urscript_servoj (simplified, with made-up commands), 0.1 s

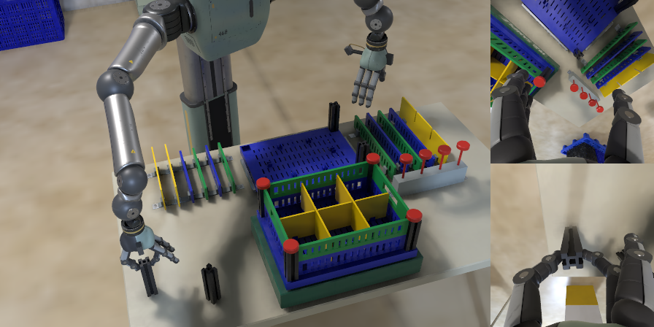R joints 87 55 -124 46 -60 23 14, 538 -625 134, 1 1 -100, 26 96 1, 25, tips 0 -22 145, 23 84 143, 0 20 146, -23 86 141. L joints 127 26 -127 92 -71 32 80, 578 198 399, 0 2 -100, -34 94 2, 126, tips 0 76 145, 23 -74 147, 0 -74 147, -23 -74 147. Torso joints 869. Base. Camera 1530 -889 1314, -64 41 -65, 57 82 -6
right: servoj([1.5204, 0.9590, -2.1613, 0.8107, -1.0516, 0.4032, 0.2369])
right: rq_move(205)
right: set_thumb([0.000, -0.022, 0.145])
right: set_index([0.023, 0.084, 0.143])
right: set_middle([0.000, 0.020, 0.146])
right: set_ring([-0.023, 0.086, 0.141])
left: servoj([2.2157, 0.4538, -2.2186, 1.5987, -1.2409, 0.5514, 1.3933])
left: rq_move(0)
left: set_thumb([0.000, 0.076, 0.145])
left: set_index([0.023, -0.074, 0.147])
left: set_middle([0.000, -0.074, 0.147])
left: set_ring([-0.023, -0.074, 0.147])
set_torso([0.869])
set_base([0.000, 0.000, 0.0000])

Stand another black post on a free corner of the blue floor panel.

right: servoj([1.5552, 0.9833, -2.1561, 0.8538, -1.0781, 0.3793, 0.2375])
right: rq_move(236)
right: set_thumb([0.000, -0.016, 0.142])
right: set_index([0.023, 0.085, 0.142])
right: set_middle([0.000, 0.010, 0.143])
right: set_ring([-0.023, 0.085, 0.143])
left: servoj([2.2163, 0.4551, -2.2182, 1.6011, -1.2409, 0.5505, 1.3944])
set_base([0.000, 0.000, -0.0005])
